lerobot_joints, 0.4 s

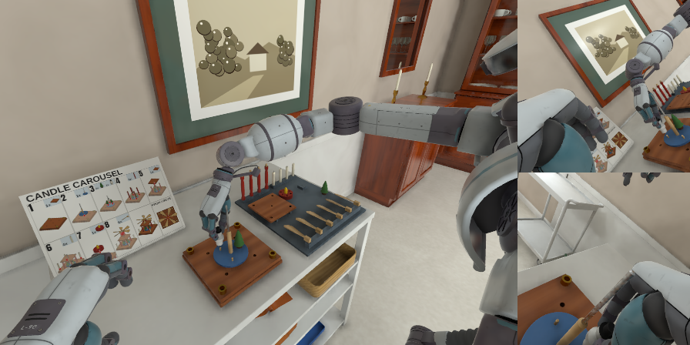R joints 114 8 -99 73 118 -50 -47, 723 255 121, 0 4 -100, -17 98 4, 4, tips 22 41 152, 24 75 154, 9 55 79. L joints 29 51 43 99 104 -89 -46, 560 600 296, 37 -35 -86, -61 60 -51, 62, tips 22 -17 153, 30 -99 154, 6 -99 154. Torso joints 444. Camera 224 640 664, 56 -68 -47, -77 -63 -2
{"right_j1.pos": 114.0, "right_j2.pos": 8.0, "right_j3.pos": -99.2, "right_j4.pos": 73.0, "right_j5.pos": 118.1, "right_j6.pos": -49.6, "right_j7.pos": -47.4, "right_grip.pos": 3, "right_thumb_x.pos": 21.6, "right_thumb_y.pos": 41.1, "right_thumb_z.pos": 152.4, "right_index_x.pos": 24.4, "right_index_y.pos": 74.6, "right_index_z.pos": 154.2, "right_middle_x.pos": 8.8, "right_middle_y.pos": 55.4, "right_middle_z.pos": 79.3, "left_j1.pos": 28.9, "left_j2.pos": 50.7, "left_j3.pos": 43.0, "left_j4.pos": 98.9, "left_j5.pos": 104.1, "left_j6.pos": -88.6, "left_j7.pos": -45.6, "left_grip.pos": 52, "left_thumb_x.pos": 21.5, "left_thumb_y.pos": -17.1, "left_thumb_z.pos": 153.3, "left_index_x.pos": 29.7, "left_index_y.pos": -99.3, "left_index_z.pos": 154.5, "left_middle_x.pos": 6.0, "left_middle_y.pos": -98.8, "left_middle_z.pos": 154.5, "t1.pos": 443.7}

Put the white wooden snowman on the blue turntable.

{"right_j1.pos": 113.4, "right_j2.pos": 8.1, "right_j3.pos": -99.3, "right_j4.pos": 72.8, "right_j5.pos": 117.6, "right_j6.pos": -49.3, "right_j7.pos": -47.7, "right_grip.pos": 0, "right_thumb_x.pos": 23.6, "right_thumb_y.pos": 52.1, "right_thumb_z.pos": 149.4, "right_index_x.pos": 25.7, "right_index_y.pos": 64.9, "right_index_z.pos": 151.3, "right_middle_x.pos": 8.8, "right_middle_y.pos": 55.4, "right_middle_z.pos": 78.4, "left_j1.pos": 28.9, "left_j2.pos": 50.6, "left_j3.pos": 43.0, "left_j4.pos": 98.9, "left_j5.pos": 104.1, "left_j6.pos": -88.6, "left_j7.pos": -45.6, "left_grip.pos": 52, "left_thumb_x.pos": 21.7, "left_thumb_y.pos": -17.0, "left_thumb_z.pos": 153.3, "left_index_x.pos": 29.7, "left_index_y.pos": -99.7, "left_index_z.pos": 154.8, "left_middle_x.pos": 6.0, "left_middle_y.pos": -99.0, "left_middle_z.pos": 154.5, "t1.pos": 443.9}
